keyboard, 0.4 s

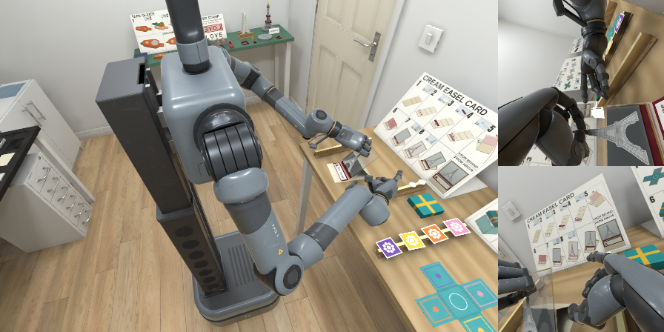R 403 715 597, -8 46 89, 100 0 10, 55, tips 19 29 123, 32 134 105, 6 66 125, -17 99 121. L 389 681 696, 69 72 12, -50 35 79, 0, tips 17 -37 107, 24 -51 109, 6 -44 69, -13 -41 61. Base. Camera 778, -6 72 69, 100 8 0

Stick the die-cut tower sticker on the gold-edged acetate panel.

R> x1 L> d6 f5 w1
